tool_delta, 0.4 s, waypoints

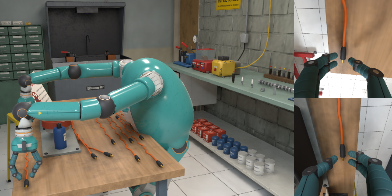R -695 549 1684, -10 99 10, -93 -6 -35, 26, tips 0 -22 146, 12 21 147, -12 21 147. L -457 549 1039, -2 99 -13, 94 6 33, 26, tips 0 22 145, 12 -21 147, -12 -21 147. Base. Camera 595, 0 25 97, 100 1 0

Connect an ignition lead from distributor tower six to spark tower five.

R510499531500500500501t500500500i500500500m500500500 L508502530500500498501t500500500i500500500m500500500 B500500500
